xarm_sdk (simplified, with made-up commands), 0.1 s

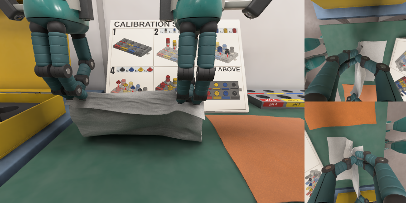R 409 -56 931, -1 0 -100, -99 12 1, 0, tips 0 -4 140, 12 7 144, -12 6 144. L 420 123 933, -1 1 -100, 99 -13 -1, 0, tips 0 8 142, 12 -1 145, -12 -2 144. Base. Head 0 20. Camera 195 0 998, 94 0 -34, 0 -100 0
right.set_servo_cartesian([408.9, -56.2, 930.9, 179.5, 0.0, -97.0])
right.set_gripper_position(0)
right.move_thumb(0.0, -4.1, 140.4)
right.move_index(11.5, 7.4, 144.4)
right.move_middle(-11.5, 6.3, 144.2)
left.set_servo_cartesian([420.3, 122.5, 932.7, -179.6, -0.3, 82.8])
left.set_gripper_position(0)
left.move_thumb(0.0, 7.7, 142.0)
left.move_index(11.5, -1.0, 144.8)
left.move_middle(-11.5, -1.8, 144.3)
base.move(0.0, 0.0, 0.0)
head.move(-0.1, 20.1)

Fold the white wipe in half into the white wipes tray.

right.set_servo_cartesian([422.6, -61.0, 955.3, 179.9, -0.3, -94.9])
right.move_thumb(0.0, 14.2, 129.0)
right.move_index(11.5, -10.9, 134.8)
right.move_middle(-11.5, -11.9, 134.0)
left.set_servo_cartesian([430.4, 119.0, 957.6, -180.0, -0.3, 84.9])
left.move_thumb(0.0, -14.9, 128.4)
left.move_index(11.5, 18.9, 133.3)
left.move_middle(-11.5, 16.3, 134.0)
base.move(0.1, 0.0, 0.0)
